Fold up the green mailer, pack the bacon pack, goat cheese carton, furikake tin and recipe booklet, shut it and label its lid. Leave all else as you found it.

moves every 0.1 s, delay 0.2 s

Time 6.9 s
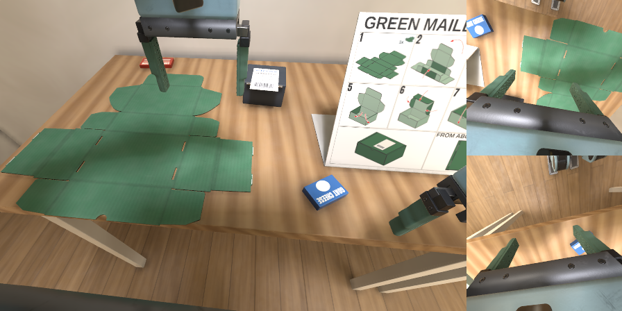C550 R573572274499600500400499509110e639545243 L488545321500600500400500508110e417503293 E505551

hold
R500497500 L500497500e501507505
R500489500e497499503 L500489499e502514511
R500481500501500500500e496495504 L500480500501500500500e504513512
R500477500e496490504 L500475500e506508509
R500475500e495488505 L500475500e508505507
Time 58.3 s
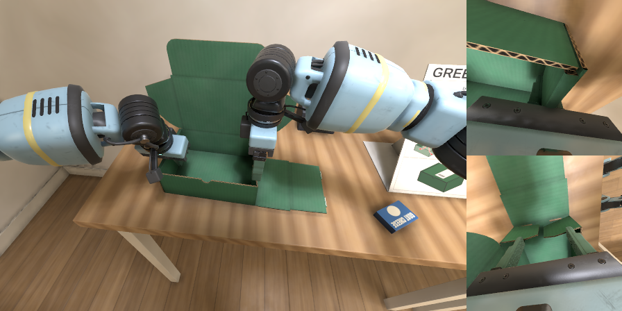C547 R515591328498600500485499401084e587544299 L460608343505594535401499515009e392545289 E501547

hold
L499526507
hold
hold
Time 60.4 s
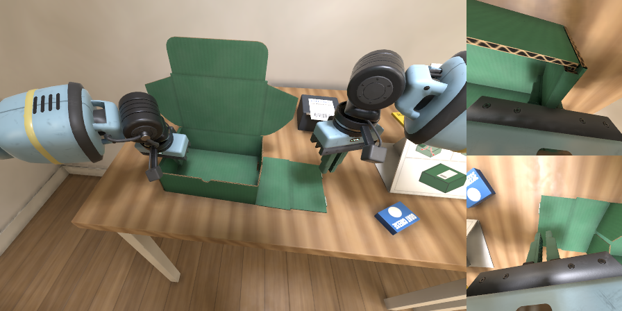C547 R554592323500600500402500480009e619544280 L461608343505594532401500516009e392545287 E501547

R511544499500514500500e508516491
R504537499e503511496
R501524500500502500500
R499511500
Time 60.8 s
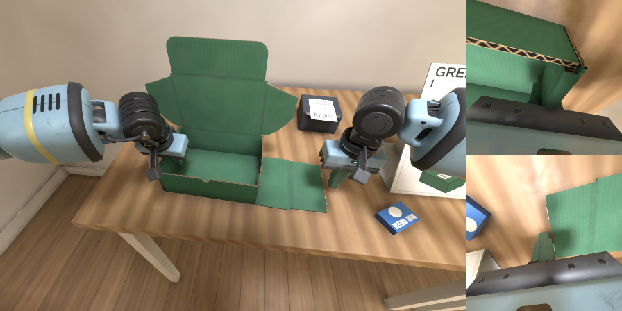C547 R563608321500600500401500515000e624549274 L460608343505595532401500516009e392544287 E501547

R500506500
hold
hold
R497504504
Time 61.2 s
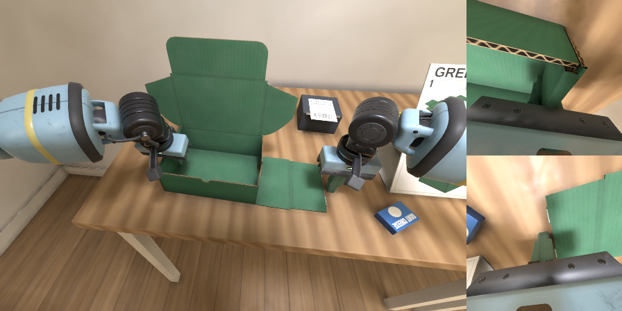C547 R563611322500600500401500516000e624551274 L460608343505594532401500516009e392545288 E501547

R494502507
R491501508
R491501506
R494500503
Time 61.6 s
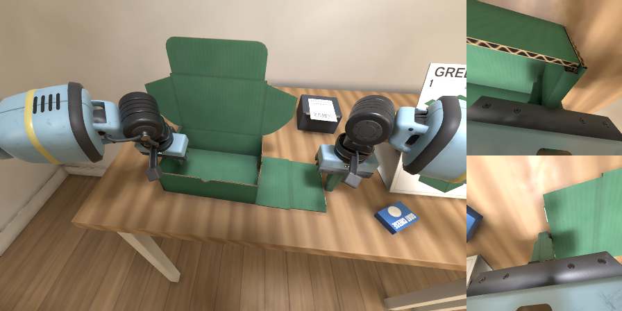C547 R561610323500600500401500516000e623551276 L460608343505594532401500516009e392545288 E501547

R495499502
R495497502
R495495501
R495492501
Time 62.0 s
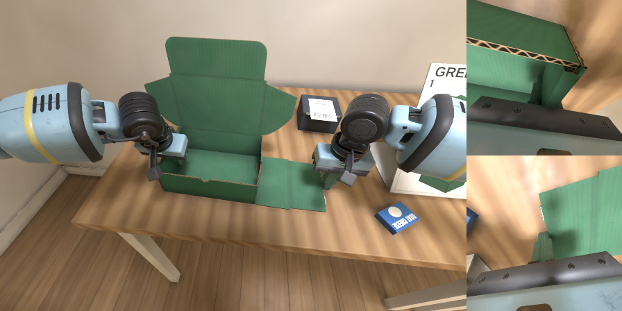C547 R560610323501600500401501516000e621551277 L460608343504595532401499515009e392545287 E501547

R494489501
R492486501
R491485501
R489484502501500503500
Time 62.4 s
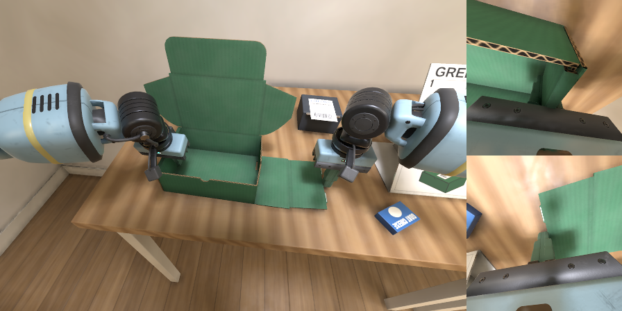C547 R560607324501600500401501516000e621550277 L460608343504595532401499515009e392545287 E501547

R487483502501500506500
R485484504504499509500
R483486505506500512500
R481491507509501515500
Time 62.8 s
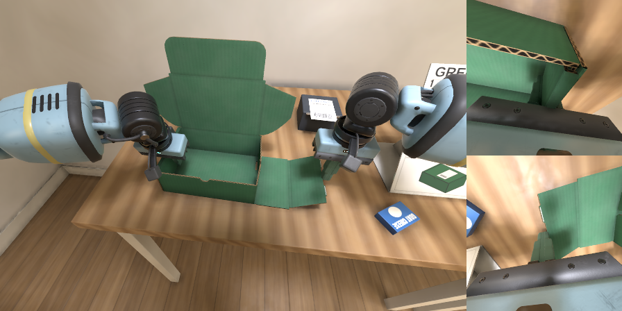C547 R557600324496600501401496517000e621548278 L460608343504595532401499515009e392545287 E501547

R480498508511501516500
R483509509513502516500
R487517509514503515500
R490521509514504514500e512515482
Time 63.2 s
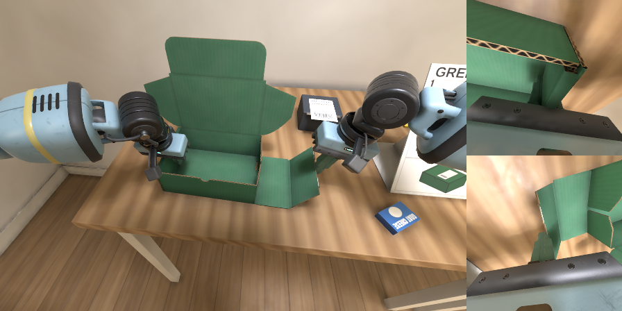C547 R550597327476596515405474516000e625550274 L460608343504595532401499515009e392545287 E501547

R491522508513504512500e510514484
R492523507510504510500
R491522507508504507515
R490499509506503504500
